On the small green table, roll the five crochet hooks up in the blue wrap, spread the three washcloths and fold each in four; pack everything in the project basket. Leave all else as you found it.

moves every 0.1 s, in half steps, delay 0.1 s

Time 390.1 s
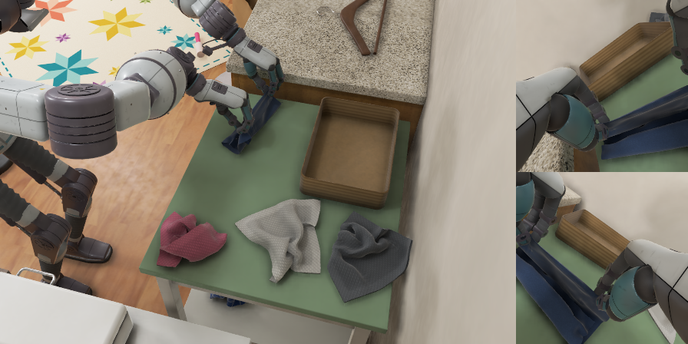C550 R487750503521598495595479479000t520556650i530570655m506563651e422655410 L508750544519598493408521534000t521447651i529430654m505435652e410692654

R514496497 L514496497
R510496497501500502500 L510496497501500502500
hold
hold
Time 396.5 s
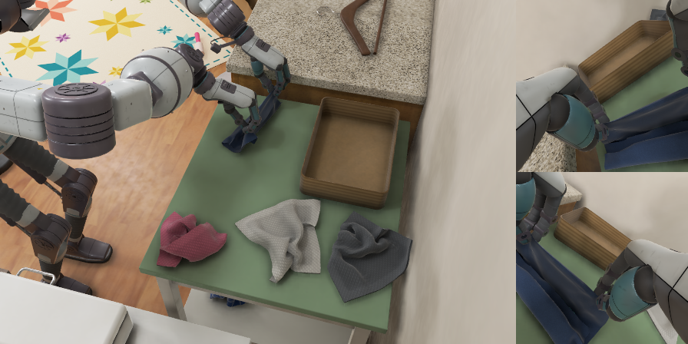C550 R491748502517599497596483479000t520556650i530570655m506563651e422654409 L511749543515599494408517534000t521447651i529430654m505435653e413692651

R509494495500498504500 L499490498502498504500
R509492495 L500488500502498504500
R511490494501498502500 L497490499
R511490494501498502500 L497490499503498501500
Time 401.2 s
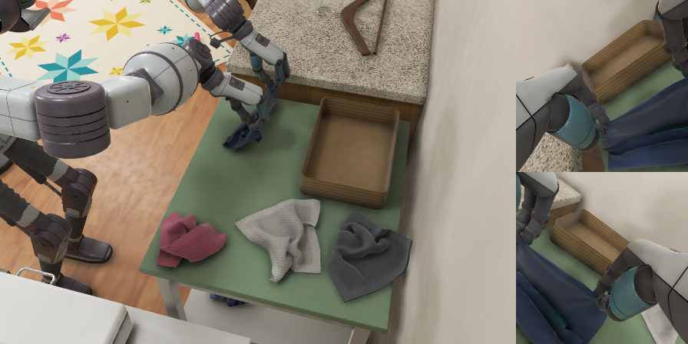C550 R495744500514599497597486480000t520556650i530570655m506563652e420651407 L510744543513599496406514531000t521447651i529430654m505435653e414690650

R488498504 L493500504498502496500
R484498508499500498500 L489500506497502495500
R479498511 L486502508497502495500
R477498512498500496500 L484504508497502495500
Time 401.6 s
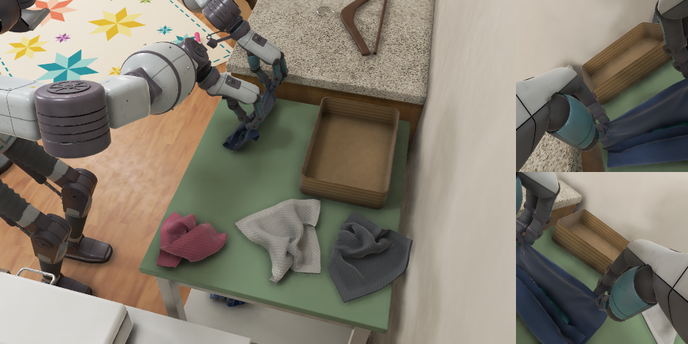C550 R492743501514599497597485481000t520556650i530570655m506563652e420651407 L508744543516599495407517532000t521447651i529430654m505435653e413690652

R478498510 L483506507497502495500
R476500510499500498500 L486506508497502495500
R478500510499500498500e503494510 L488506507497502495500
R477502512499500498500e504492512 L486508508499502494500
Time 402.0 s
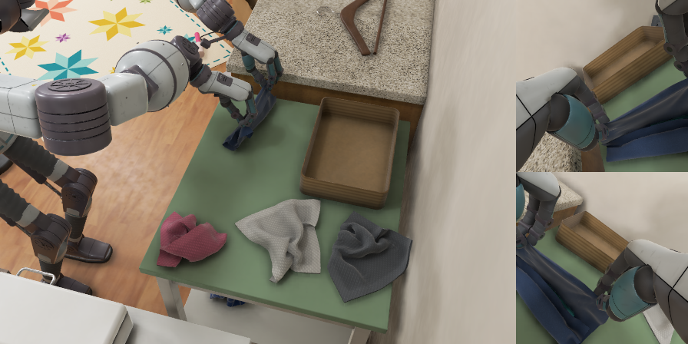C550 R487743503516599496597483481000t520556650i530570655m506563652e421651408 L505745545520598492408521533000t521447651i529430654m505435653e409690655

R477504512500500496500 L486508508
R477506512500500496500 L488508507498502496500
R477508512498500496500 L487510505
R479508511498500496500 L489512506
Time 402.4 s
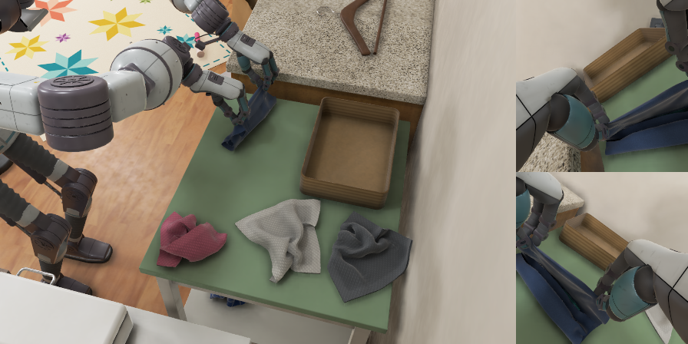C550 R483744506519598496596481481000t520556650i530570655m506563652e421650409 L502747546523597491409524534000t521447651i529430654m505435653e405690657

R477508512499500494500 L489512506499500498500
R476510510 L489512506
R478510510500500496500 L489512506499502498500
R481512510498500496500 L489512506499502498500
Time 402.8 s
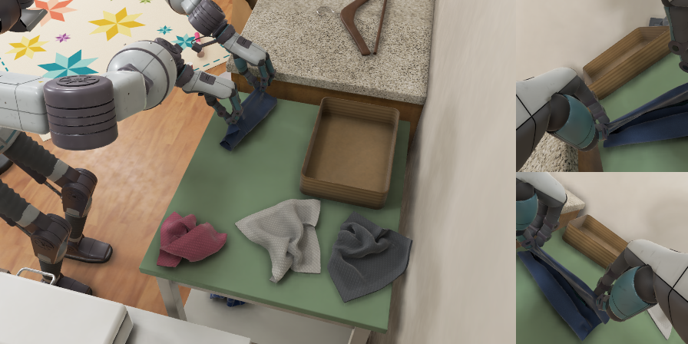C550 R478746508523597496595477481000t520556650i530570655m506563652e423652412 L500749547524597491410526534000t521447651i529430654m505435653e403690659

R482516509498500496500 L491514505
R484518508 L491512505499500498500
R484520508499500498500 L491514505
R484518508 L492514506
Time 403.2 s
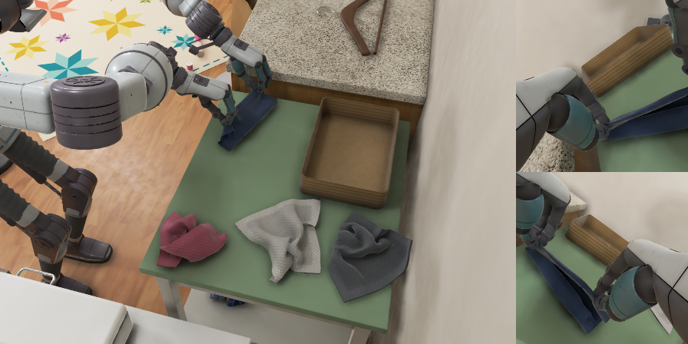C550 R474749510525597495595475481000t520556650i530570655m506563652e424654414 L498752548525596490410527535000t521447651i529430654m505435653e401691660

R484518508501500497500 L494514506
R484520508501500497500 L496514505
R486522508499500498500 L495514503e497496504
R489522506 L496516505
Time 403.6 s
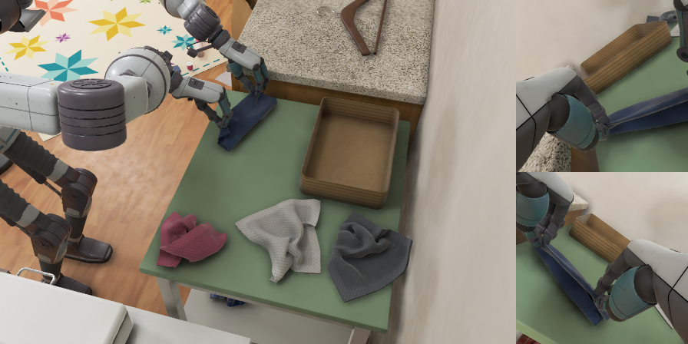C550 R471753512527596495594473481000t520556650i530570655m506563652e425657416 L497755549525596490410527535000t521447651i529430654m505435653e399691661

R491524505 L497514504
R493522504 L495516503
R493520504 L496514502
R495518503 L497512504
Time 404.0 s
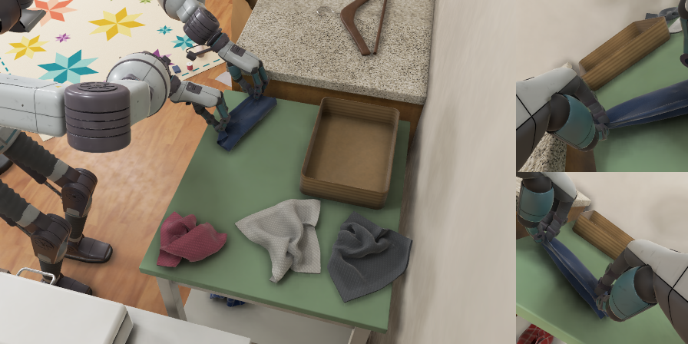C550 R469758513527596494594473481000t520556650i530570655m506563652e426661418 L496758550525596490410527535000t521447651i529430654m505435653e399691661

R496514502 L499510503
R496508502
R498504501 L500502500
hold
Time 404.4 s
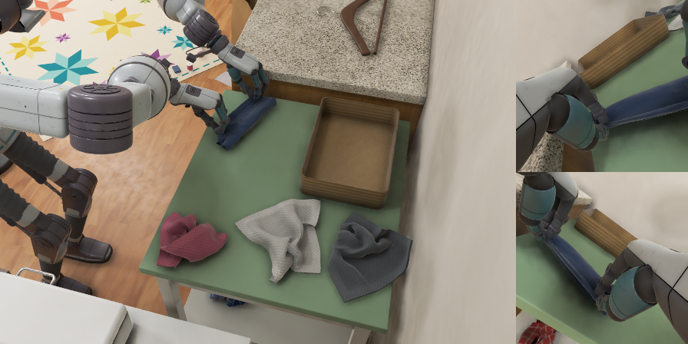C550 R469761513526596494594473481000t520556650i530570655m506563652e427663419 L496760550525596490410527535000t521447651i529430654m505435653e399692661

hold
hold
L500500500500502500500
R500500500501502502500 L500502500
R498502501502504504500 L499504503502502504500
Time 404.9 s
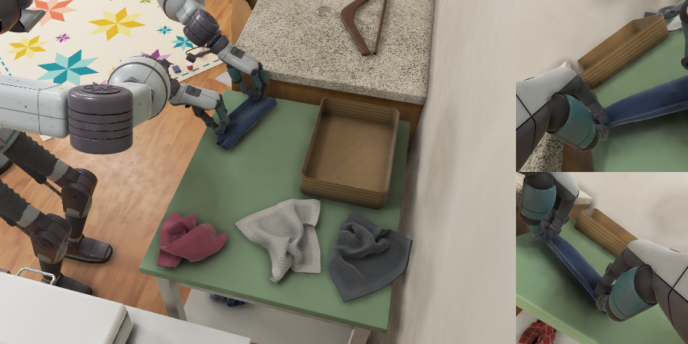C550 R469761513526596494594473481000t520556650i530570655m506563652e427663419 L495760550525596490410527535000t521447651i529430654m505435653e399692661

R498504501501504506500 L498504501503504505500
R499504503501506506500 L500504500504504507500
R499504503502506508500 L500504500504504507500
R499504503503506510500 L500504500504506507500
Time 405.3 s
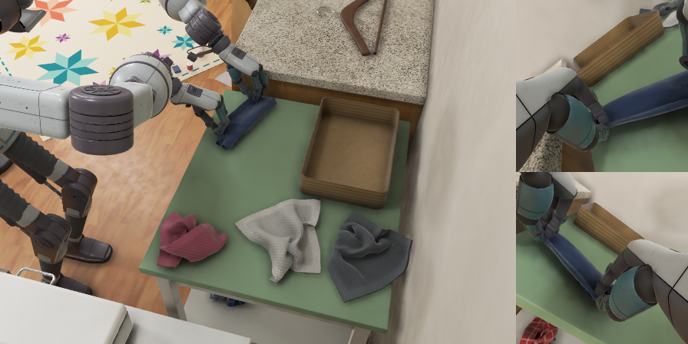C550 R468762514522597495595477477000t520556650i530570655m506563652e427664420 L495761550521597491410522538000t521447651i529430654m505435653e399691661

R498504501502508508500 L498506501505506509500
R498504501502506508500 L498506501505504509500
R499504503502506508500 L500506500502504508500
hold
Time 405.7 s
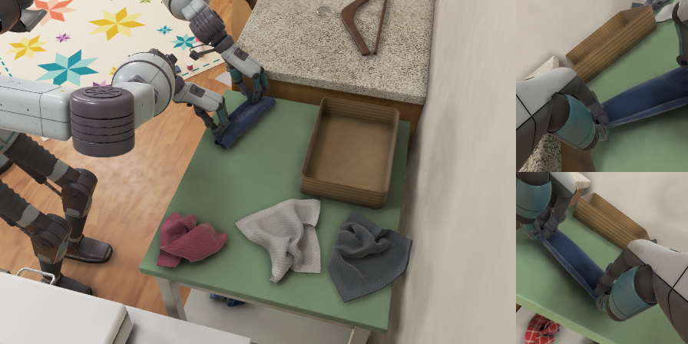C550 R468762514516599495595484472000t520556650i530570655m506563652e427665420 L495762550515599494411516542000t521447651i529430654m505435653e401691660

R500502500501502502500 L501502502
R500502500 L499500503501500502500
hold
hold
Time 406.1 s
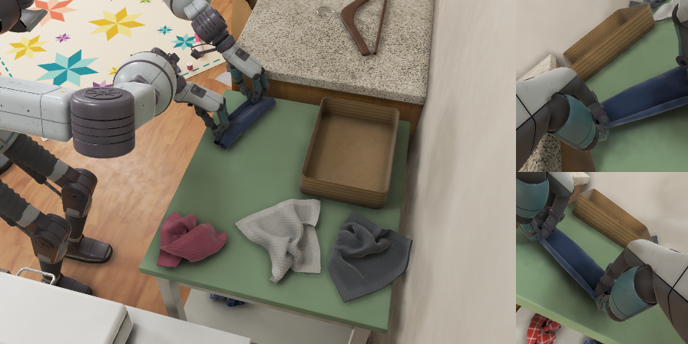C550 R468763514514599496594486471000t520556650i530570655m506563652e427666420 L494763551513599494411514543000t521447651i529430654m505435653e401691660

hold
hold
Rt504516493i499483493m500498499 Lt503481492i501516493m501503498
Rt503502499i499493497m500505501 Lt502495498i501507497m501497500
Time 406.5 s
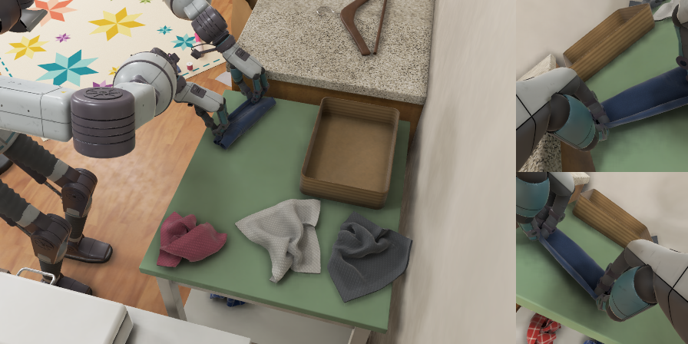C550 R468763514514599496594485471000t520556650i530570655m506563652e427666420 L494763551513599494411514543000t521447651i529430654m505435653e401691660

Rt502488502i500503499m500511502 Lt501509502i501497500m500491502
Rt502484503i500506500m500511503 Lt500513503i500494501m500490502
Rt502483503i500507500m500509502 Lt500514503i500493501m500491502
Rt500491502i500504501 Lt500508501m500496501
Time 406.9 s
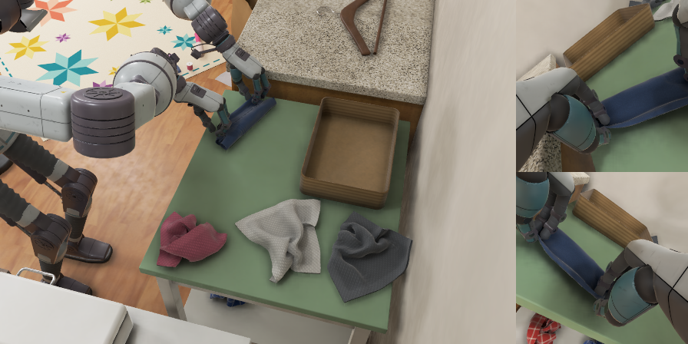C550 R468763514514599496594485471009t522544652i530574654m506573654e427666420 L494763551513599494411514543010t522456653i530426655m506425654e401691660

Rt500498500i500501500 Lt500502500i500499500m500499500
hold
R497500499t500501500 L498502501
R496500500
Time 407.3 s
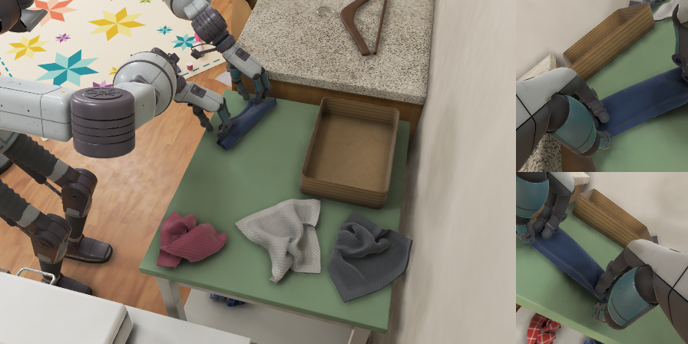C550 R468763514514599496594485471016t522540653i530576655m506576654e427666420 L494763551513599494411514543017t522461654i530424655m506423655e401691660

L496500502
R496502502
L496500502
R498500501
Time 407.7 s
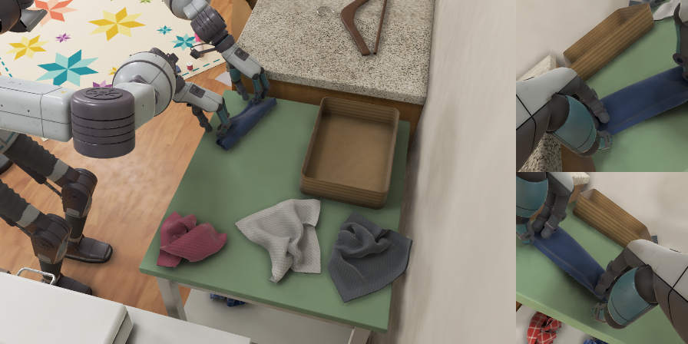C550 R467763514514599496595485471017t522539653i530577655m506576654e427666420 L494763551513599494411514543017t522461654i530424655m506423655e401690660

hold
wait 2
R500500500501500502500t500498500i500502500m500502500 Lt500501500i500499500m500499500
R500498500 L500496500501500502500t500502500i500498500m500498500
R502494499502502504500 L502492499502502504500
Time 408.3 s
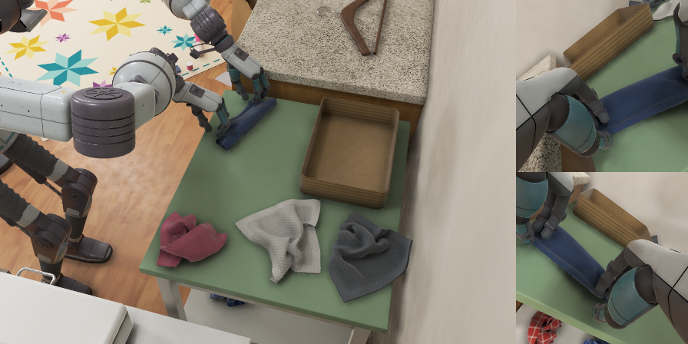C550 R467763515514599496595486471017t522539653i530577655m506577654e427666420 L494763551513599494411514543017t522461653i530424655m506423655e401690660

R502488499501502506500 L501490497503502505500
R503486501502502508500 L502488499504502507500
R503486501503502510500 L504486498505502509500
R503486501503502510500 L504484498505502509500
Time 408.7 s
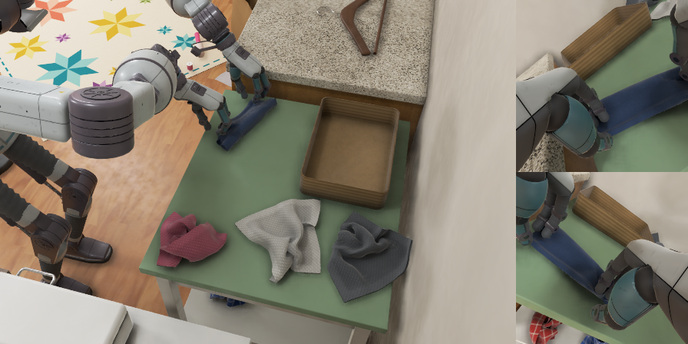C550 R467761514510599497595489470021t521537653i530578655m506578654e427665419 L493761551510599495411511544020t521462654i530422655m506421655e402690660

R502486499503502510500 L504486498505502509500
R502486499503502510500 L504486498504502507500
R504488498502502508500 L501488497504502507500
R504492498503502505500 L500492500
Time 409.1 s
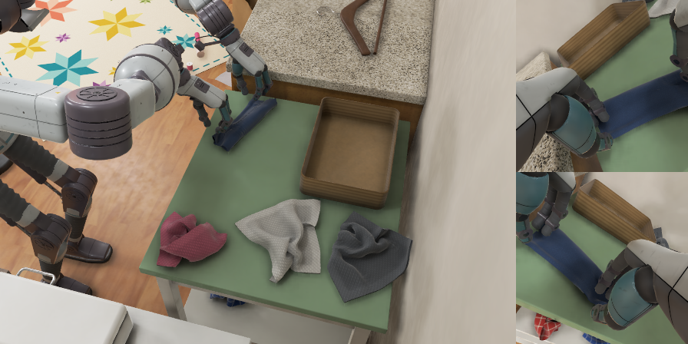C550 R467758515502600499595497468021t521537653i530578655m506578654e426664417 L494758551503600498411503546020t521463654i530422655m506421655e405689658

R502496499 L502494499502500504500
hold
hold
hold
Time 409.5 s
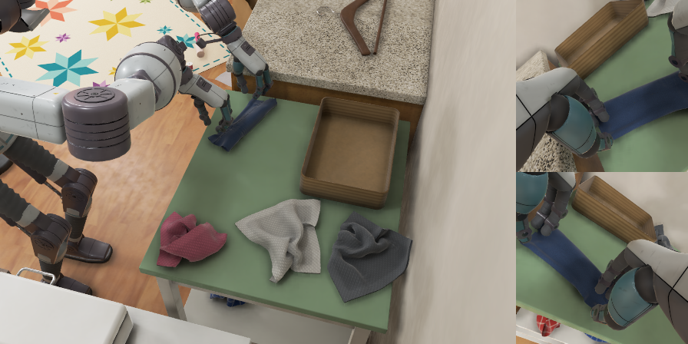C550 R467757514500600500594500467021t521537653i530578655m506578654e426663416 L494756550500600500411500546020t521463654i530422655m506421655e406688657

R500500500501500502500
R500500500504500503500 L500500500501498502500
R499500498506498503500 L501502497503498505500e513494491
R498502496510496506500 L502502495505496509500
